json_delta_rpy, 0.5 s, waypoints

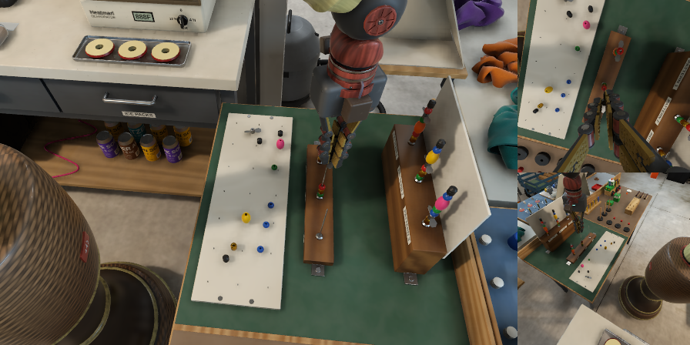R 697 5 159, 0 0 -100, 99 11 0, 6. Camera 514 -365 665, 9 57 -82, 99 -16 -1

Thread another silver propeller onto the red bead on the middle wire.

{"arm": {"position": {"x": 0.0, "y": 0.8, "z": -11.7}, "rotation": {"roll": -0.3, "pitch": -0.2, "yaw": -7.1}, "grip": 0.00}}
